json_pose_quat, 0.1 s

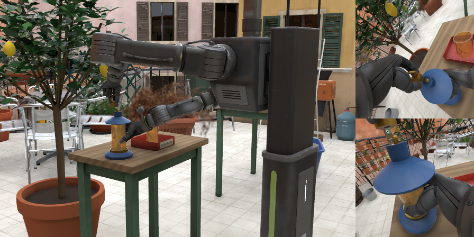R 566 159 72, 27 73 -63, 94 -34 0, 52, tips 13 8 104, 19 71 105, 4 73 105, -10 70 103, -24 69 92. L 577 167 222, 1 0 -100, -93 37 -1, 21, tips 13 -23 104, 20 -56 105, 6 -56 105, -9 -35 47, -18 -35 42. Base. Camera -669 1188 448, 65 -74 -18, -75 -66 0
{"right": {"position": [0.566, 0.159, 0.072], "rotation": [0.245, -0.740, -0.519, -0.351], "gripper": 0.052, "thumb": [0.013, 0.008, 0.104], "index": [0.019, 0.071, 0.105], "middle": [0.004, 0.073, 0.105], "ring": [-0.010, 0.070, 0.103], "little": [-0.024, 0.069, 0.092]}, "left": {"position": [0.577, 0.167, 0.222], "rotation": [0.005, -0.563, 0.826, -0.001], "gripper": 0.021, "thumb": [0.013, -0.023, 0.104], "index": [0.020, -0.056, 0.105], "middle": [0.006, -0.056, 0.105], "ring": [-0.009, -0.035, 0.047], "little": [-0.018, -0.035, 0.042]}, "base": [0.000, 0.000, 0.000]}

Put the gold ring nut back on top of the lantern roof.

{"right": {"position": [0.567, 0.159, 0.070], "rotation": [0.246, -0.741, -0.518, -0.350], "gripper": 0.037, "thumb": [0.012, 0.022, 0.103], "index": [0.018, 0.063, 0.105], "middle": [0.003, 0.068, 0.104], "ring": [-0.010, 0.069, 0.103], "little": [-0.023, 0.070, 0.092]}, "left": {"position": [0.567, 0.160, 0.218], "rotation": [0.000, -0.574, 0.819, -0.002], "gripper": 0.006, "thumb": [0.013, -0.033, 0.102], "index": [0.019, -0.052, 0.104], "middle": [0.005, -0.050, 0.103]}}
